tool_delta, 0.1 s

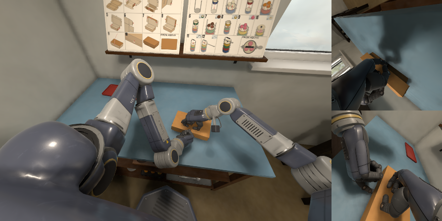R 136 520 338, -2 100 0, -92 -2 38, 9, tips 17 29 106, 18 64 107, 6 43 74, -10 40 66, -21 39 59. L 79 518 320, -7 28 96, -87 -49 8, 0, tips 33 -78 95, 29 -110 121, 5 -40 64, -10 -37 58, -22 -38 55. Base. Head 27 48. Camera 573, 0 74 67, 100 0 0

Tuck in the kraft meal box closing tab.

R500499503500500500501t501499501i499501501m500500500r500500500l500500500 L499499502500500500500t500500500i500500500m500500500r500499501l500500500 B500500500 E499500
